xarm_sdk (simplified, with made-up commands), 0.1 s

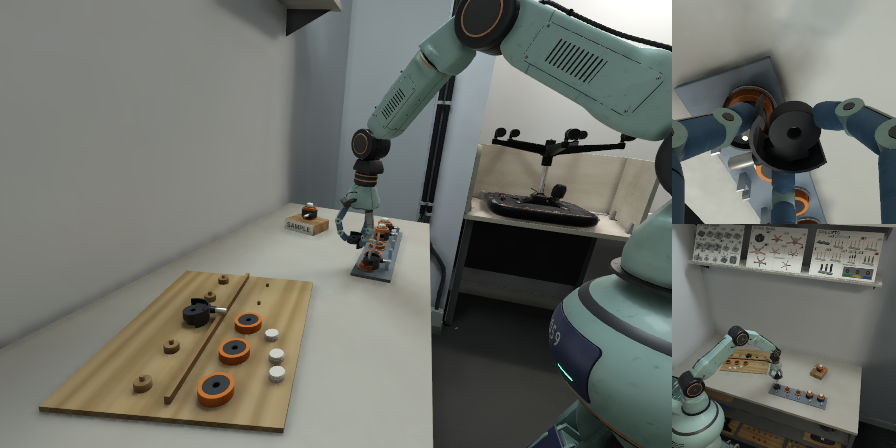R 489 -319 101, 5 -4 -100, 68 -73 6, 44, tips 0 -30 146, 26 15 146, -26 15 145. Base. Camera 341 527 391, 23 -93 -29, -96 -26 9
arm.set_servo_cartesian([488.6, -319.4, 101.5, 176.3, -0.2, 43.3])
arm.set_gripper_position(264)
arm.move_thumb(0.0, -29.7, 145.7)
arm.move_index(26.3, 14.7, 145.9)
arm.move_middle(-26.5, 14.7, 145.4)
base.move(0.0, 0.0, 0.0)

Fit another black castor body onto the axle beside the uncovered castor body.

arm.set_servo_cartesian([468.1, -366.4, 102.0, 176.3, 0.1, 42.3])
arm.set_gripper_position(176)
arm.move_thumb(0.0, -13.2, 139.4)
arm.move_index(4.2, 2.6, 135.7)
arm.move_middle(-4.7, 2.6, 135.5)
